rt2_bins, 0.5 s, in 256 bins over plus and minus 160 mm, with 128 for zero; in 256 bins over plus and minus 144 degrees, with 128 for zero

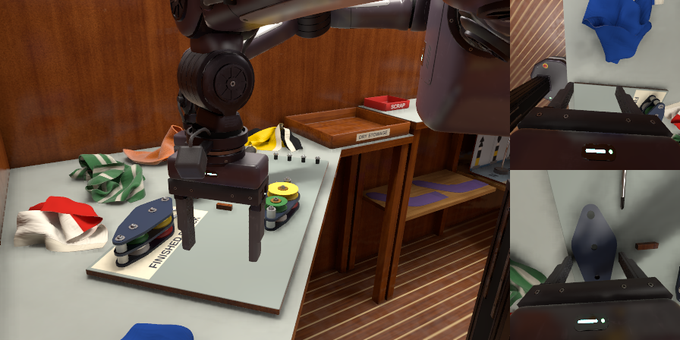R 605 -65 37, 0 0 -100, -100 0 0, 88. L 385 347 147, 0 0 -100, 100 1 0, 79. Base. Camera 223 736 416, 27 -89 -37, -96 -29 0

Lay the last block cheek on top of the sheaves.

0 128 128 128 128 128 128 110 128 128 128 128 128 128 71 128 128 128
